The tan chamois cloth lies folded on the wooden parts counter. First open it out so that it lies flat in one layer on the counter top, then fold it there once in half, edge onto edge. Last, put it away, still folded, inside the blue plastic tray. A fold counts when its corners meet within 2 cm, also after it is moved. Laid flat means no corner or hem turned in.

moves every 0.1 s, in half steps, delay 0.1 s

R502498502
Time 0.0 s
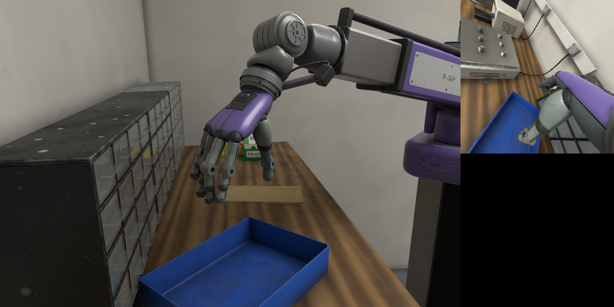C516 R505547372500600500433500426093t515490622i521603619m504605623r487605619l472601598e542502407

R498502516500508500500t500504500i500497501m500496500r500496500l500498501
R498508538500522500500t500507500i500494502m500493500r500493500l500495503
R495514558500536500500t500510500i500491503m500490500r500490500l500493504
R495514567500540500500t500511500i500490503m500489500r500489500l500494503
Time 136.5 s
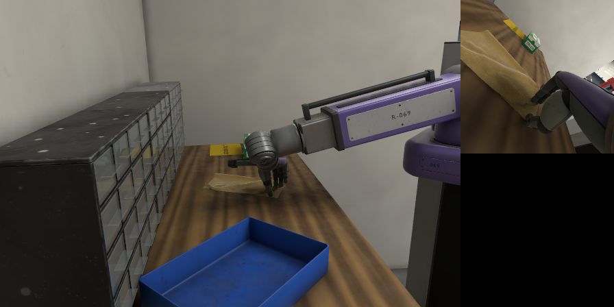C516 R529599503517596523522473594027t515519622i521557621m504565622r487557620l472559608e542553465

R500468502498498500500t500501500r500521501l500516500
R496472507486496499500m500509500r500517500l500514500
R495478515476494499500i500507500l501508499
R492482519467494499500
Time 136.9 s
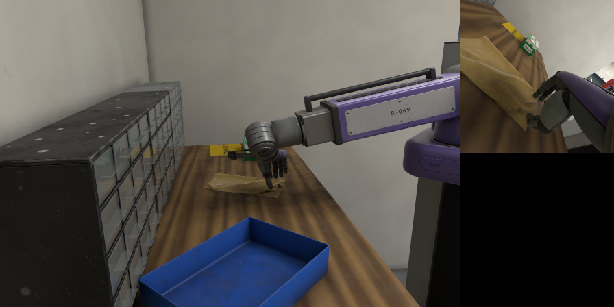C516 R529594503516596523522474594036t515520622i521570622m504572622r487571620l472572608e543547466

R491482521467492499500
R490482518474494498500l500501500
R493484515482496500500
R496490509490498500500
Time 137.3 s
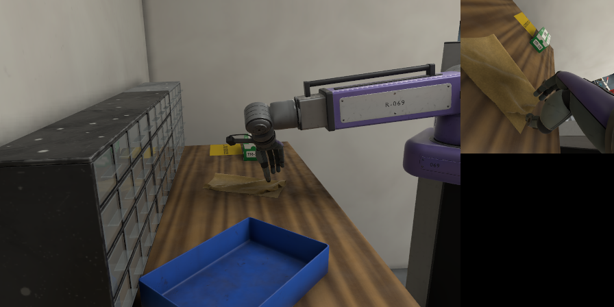C516 R527591506517599503517494598040t515520622i521575622m504575622r487575620l473577607e542539476

R499496504
hold
hold
hold
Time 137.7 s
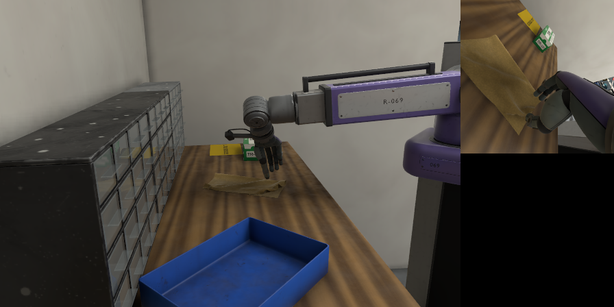C516 R526589507517598497516500599040t515520622i521575622m504575622r487575620l472577607e542537479

hold
hold
R502502500
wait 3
R483504492505510507500t500502500m500499500r500497500l500497500
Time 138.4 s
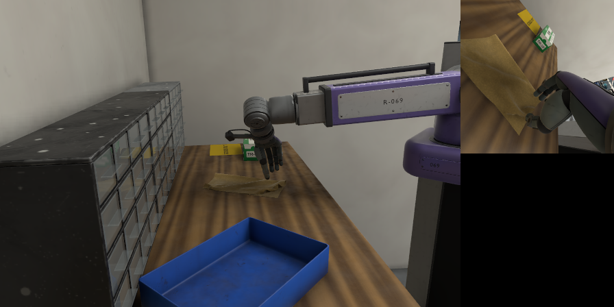C516 R526590507517598497516500599040t515520622i521575622m504575622r487575620l473577607e542537479

R466510486510520512500t500505500i500496500m500496500r500494500l500494500
R453520481513528517500i500493500l500496500
R453526481512528519500t500504500i500492500m500496500r500494500l500495500
R466530486511522517500t500504500i500498500m500496500l500496500
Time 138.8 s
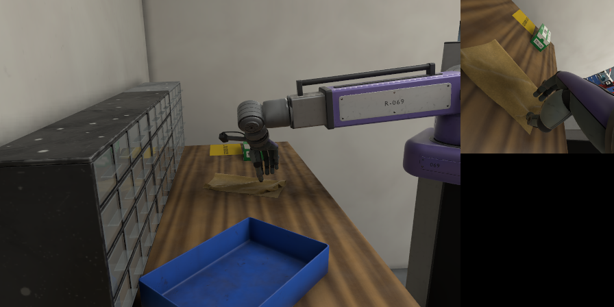C516 R522591506512599500524497597035t515523622i521573622m504573622r487571620l472573607e537540476

R483530494508516512500i500499500m500496500
R496522499t500503500i500498500m500496500
Rt500502500i500499500
R502500498i500498500
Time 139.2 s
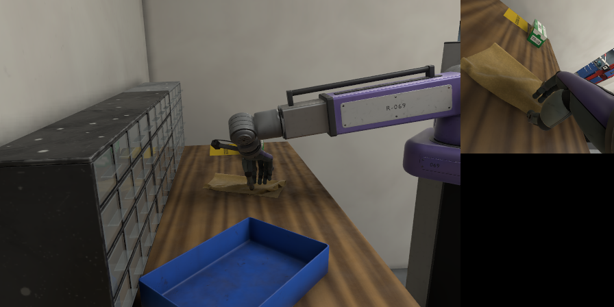C516 R516597504502600506538494592025t515527622i521568622m504568622r487567620l472569607e532545473

Rt500503499i500502500
Rt501507498i500499500m500499500
Rt500500501i500500501m500500501
R500500500t500499500i500502500m500501500
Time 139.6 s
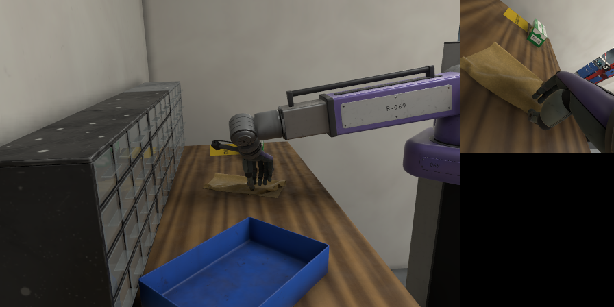C516 R516598504502600505538494592022t515530621i521567622m504566622r487567620l472569607e532545473

R500508498502500498500t499497501i500501500m500501500
R499518496504500499500t500499500i500498500m500499500
R499520496504500499500t500499500i500498500m500499500
R500516498i500498500
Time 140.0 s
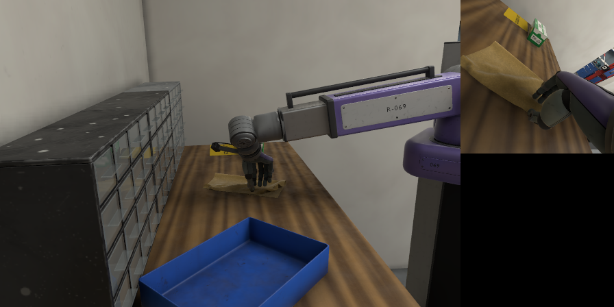C516 R516599504503600506538493592023t515530622i521568623m504567623r487567620l472569607e532547472

R501508504
R505502507
R504500511
R506498511
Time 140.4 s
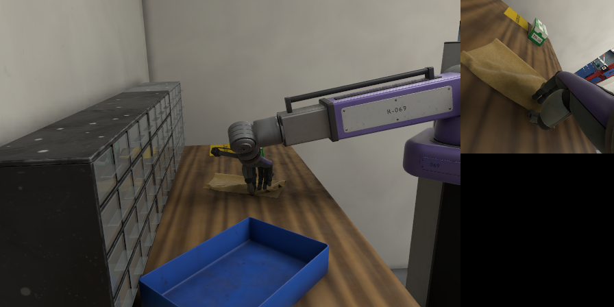C516 R516602504503600508538492592022t515529622i521566623m504566623r487567620l472569607e532549472

R504500511
R506498510
R504500509
R505498507
